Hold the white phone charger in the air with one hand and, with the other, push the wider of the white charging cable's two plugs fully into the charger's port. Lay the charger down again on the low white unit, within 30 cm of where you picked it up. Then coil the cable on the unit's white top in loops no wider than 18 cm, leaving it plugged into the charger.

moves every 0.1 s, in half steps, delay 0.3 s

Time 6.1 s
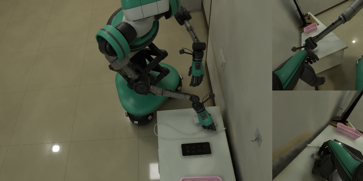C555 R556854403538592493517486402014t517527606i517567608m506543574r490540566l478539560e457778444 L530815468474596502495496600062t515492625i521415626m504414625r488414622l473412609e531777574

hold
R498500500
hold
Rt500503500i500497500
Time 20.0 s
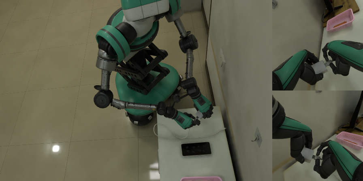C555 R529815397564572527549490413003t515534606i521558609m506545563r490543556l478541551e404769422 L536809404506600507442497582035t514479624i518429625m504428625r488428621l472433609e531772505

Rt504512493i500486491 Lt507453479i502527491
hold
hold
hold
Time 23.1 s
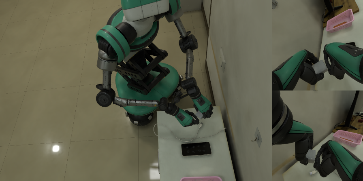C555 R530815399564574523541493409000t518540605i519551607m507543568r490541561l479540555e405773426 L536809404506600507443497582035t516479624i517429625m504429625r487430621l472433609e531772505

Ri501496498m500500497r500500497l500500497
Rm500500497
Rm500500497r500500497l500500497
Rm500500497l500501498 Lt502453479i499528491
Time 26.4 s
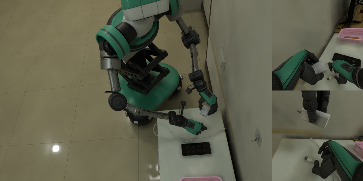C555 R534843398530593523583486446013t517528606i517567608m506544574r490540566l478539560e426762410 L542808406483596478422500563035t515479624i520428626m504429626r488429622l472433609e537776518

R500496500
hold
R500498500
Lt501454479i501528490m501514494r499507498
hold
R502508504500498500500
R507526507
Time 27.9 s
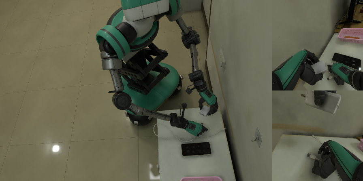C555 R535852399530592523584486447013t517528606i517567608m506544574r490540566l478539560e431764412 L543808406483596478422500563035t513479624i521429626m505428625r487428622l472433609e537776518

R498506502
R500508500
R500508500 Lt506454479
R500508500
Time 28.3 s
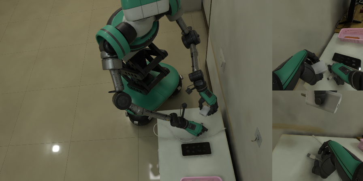C555 R535852399530593523584486447013t517528606i517567608m506544574r490540566l478539560e431765412 L543808406483596478422500563035t513479624i522429626m505428625r487427622l472433609e537776518

R500508500
R500498500
hold
hold
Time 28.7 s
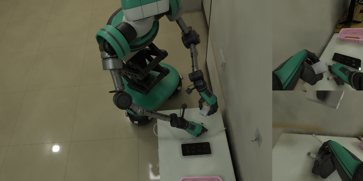C555 R535853399530592523584486447013t517528606i517567608m506544574r490540566l478539560e432765413 L543808407483596478422500563035t514479624i522429626m505428625r487428621l472433609e537776518

hold
hold
hold
Rt500503500i500497500 Lt506454479r501507498
Rt500505500i500496500
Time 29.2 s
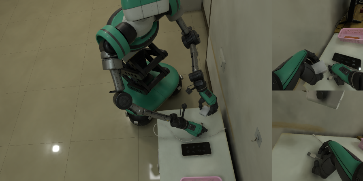C555 R535853399530593523584486447013t517528606i517567608m506544574r490540566l478539560e432765413 L543808407483596478422500563035t514479624i522429626m505428625r487428621l472433609e537776518

hold
Ri501496500
Ri501496500
Rt500501500i501496500
Rt500502500i500496500
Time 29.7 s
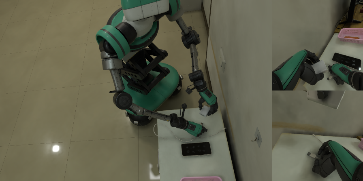C555 R535853399530593523584486447008t517532606i518564608m506544574r490540566l478539560e432765413 L543808407483596478422500563035t515479624i523429626m505428625r487428621l472433609e537776518

Rt500502500i500496500
Rt500503500i500496500
Rt500503500i500495500
Rt500503500i500495500
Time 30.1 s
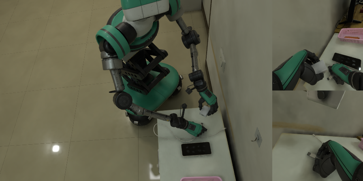C555 R535853399530593523584486447004t517533606i518560608m506544574r490540566l478539560e432765413 L543808407483596478422500563035t515479624i523429626m505428625r487428621l472433609e537776518

Ri501495499
Rt500502500
R500500500t500502500
Rt500500499i500500499 Lt506453479m499514495r500506499
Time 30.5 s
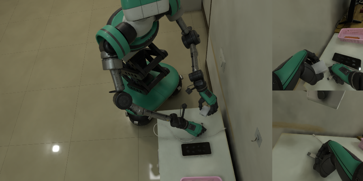C555 R535853399530593523584486447000t517537606i519555609m506544574r490540566l478539560e432765413 L543808407483596478422500563035t515479624i523429626m505428625r487428621l472433609e537776518

Rt501505496i501494496m500500499r500500499l501500498
R500500500t502510493i502490493m500500497r500500497l501500497
Rt502513492i503487492
Rm500500497r500500497l501500497
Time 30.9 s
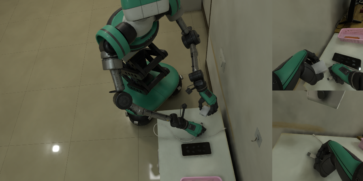C555 R535853399530593523584486447000t517538607i519553608m506544574r490540566l478539560e432765413 L543808407483596478422500563035t516479624i523429626m505428625r487428621l472433609e537776518

Ri503487492m500500497r500500497
Rt502514492m500500497l501500498
R498494502m500500497r500500497l500500498
R494474501m500500497l500500498 L496498498506506495500
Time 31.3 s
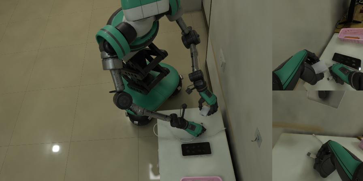C555 R535854399530593523584486447000t518537606i519553608m506544571r490540563l479539557e432765413 L543808407483596478422500563035t517479624i523429626m504429625r487429621l472433609e537776518

R490454499502500498500 L494498497509512491500
R479442492505508493500m500500497r500501498l500501498 L489498493513516487500
R468440487507514489500 L489502493514520484500
R462444480511520487500m500500497r500501498 L487500493516520482500
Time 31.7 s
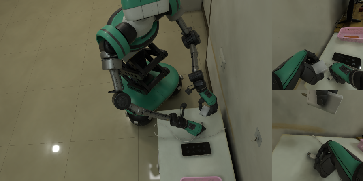C555 R535850399530592523584486447000t518537606i519552608m506544567r490540559l479539554e430765412 L542808406484597481424500565035t517479624i523429626m504429625r487429621l472433609e537776517

R459450476512522485500 L487500493516520482500
R459454476512524485500m500501499r499501499l500501499 L487500493516520484500
R459454476510524485500 L489500493514520484500
R459454476510524485500 L491498495513516487500
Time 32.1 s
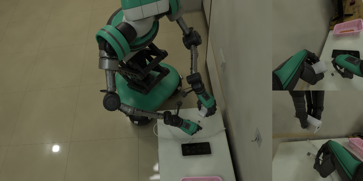C555 R530839397538589524578484439000t518538606i519552608m506544564r491541558l479540552e417764412 L541808406492599491432501573035t517479624i523429626m504429625r487429621l472433609e538773513

R464454480512524485500r500502499l500501499 L494500497509512491500t504453479i497528490r501506499
R481450490510520485500
R498450502507516489500
R515456512503510494500
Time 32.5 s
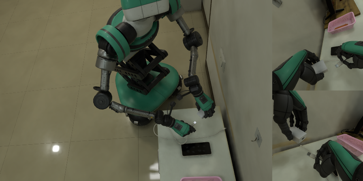C555 R522830392552582524564481425000t518538606i519552608m506545563r490541557l478541551e404765418 L539809405503600502442500582035t517479624i523429626m504429625r487429621l472433609e538770508

R522468518
R517482512
hold
hold
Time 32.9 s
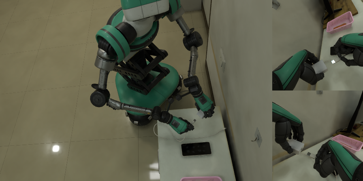C555 R521819392561576521553481417000t518538606i519552608m506545563r490543556l478542551e399768424 L538809404505600504445499583035t517479624i518429626m503429625r488430621l472433609e538769507

Lt502453479r500505499
hold
hold
R498502500
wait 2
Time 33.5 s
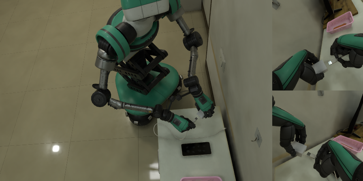C555 R523817393561576521553481417000t518538606i519552608m506545563r490543556l478542551e400769424 L538809404504600504445499583035t517479624i518429626m503429625r487430621l472433609e538769507

hold
R508498503504494500500 Lt501454479
R516496502506488499500
R518494500508486499500
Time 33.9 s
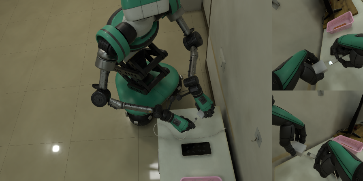C555 R523818393561576521553481417000t518538607i519552608m506545563r490543556l478542551e400769424 L538809404504600504445499583035t517479624i518429626m503429625r487430621l472433609e538769507

R514496501508488501500
hold
R502498500
hold
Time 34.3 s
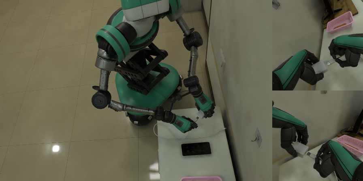C555 R526817393559575529559484421000t518538607i519552608m506545563r490543556l478542551e402765419 L538809404505600504445499583035t515479624i518429626m503429625r487430621l472433609e538769507

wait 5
R502498502 Lt501454479
R504496502
R504496504
R504496504
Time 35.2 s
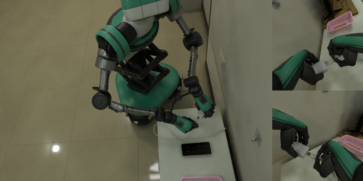C555 R526817393558575531560486422000t518538607i519552608m506545563r490543556l478542551e403763416 L538809404504600504445499583035t515479624i518429626m503429625r487430621l472433609e538769507

R502498504
R504496504
hold
R504496504
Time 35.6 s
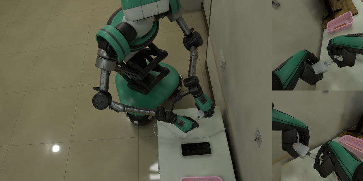C555 R527817394558575531560486422000t518538607i519552608m506545563r490543556l478542551e404764416 L538809404505600504445499583035t514479624i518429626m503429625r487429622l472433609e538769507

hold
hold
hold
R502498504
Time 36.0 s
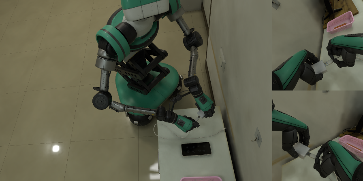C555 R527817394558575531560486422000t518538607i519552608m506545563r490543556l478542551e404764416 L539809404505600504445499583035t513479624i518429626m503428625r487428622l472433609e538769507

hold
hold
hold
R500498502 Lt506454480
R500500500
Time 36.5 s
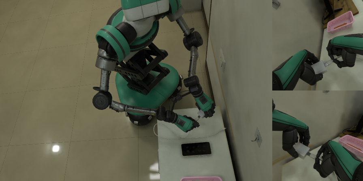C555 R527816394558575531560486422000t518537607i519552608m506545563r490543556l478542551e404764416 L539809405505600504445499583035t512479624i518429626m503428625r487428622l472433609e538769507

hold
R500500502
Rt501514491
hold
R500500502
hold
